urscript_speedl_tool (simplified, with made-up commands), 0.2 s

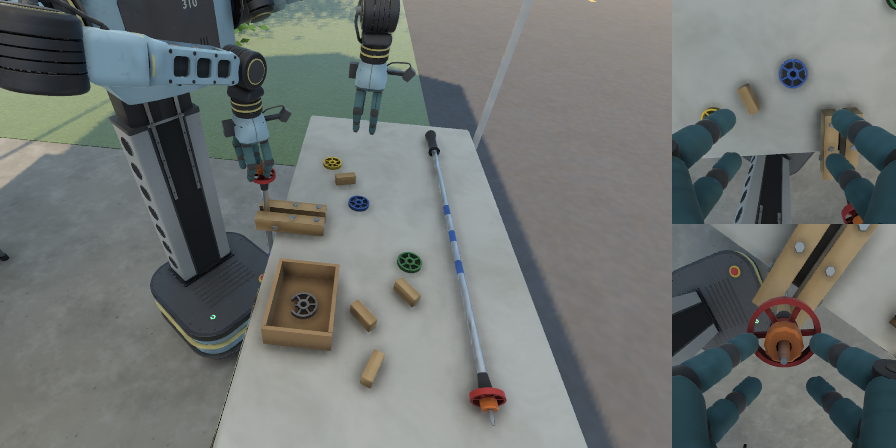R -158 469 665, 0 100 0, 49 0 -87, 35, tips 19 -25 131, 19 26 131, -19 25 131, -19 -25 131. L 93 390 772, 0 100 0, -17 0 -99, 67, tips 19 41 131, 19 -42 131, -19 -41 131, -19 41 131. Base. Camera 1399, 4 69 72, 100 -6 0

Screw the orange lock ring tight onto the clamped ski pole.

right: speedl(in_tool([0.006, 0.039, -0.001, 0.00, 0.00, -2.04]), a=5)
right: rq_move(175)
right: set_thumb([0.000, 0.000, 0.000])
right: set_index([0.000, 0.000, 0.000])
right: set_middle([0.000, 0.000, 0.000])
right: set_ring([0.000, 0.000, 0.000])
left: speedl(in_tool([0.000, 0.000, 0.000, 0.00, 0.00, 0.00]), a=5)
left: rq_move(103)
left: set_thumb([0.000, 0.000, 0.000])
left: set_index([0.000, 0.000, 0.000])
left: set_middle([0.000, 0.000, 0.000])
left: set_ring([0.000, 0.000, 0.000])
set_base([0.000, 0.000, 0.00])
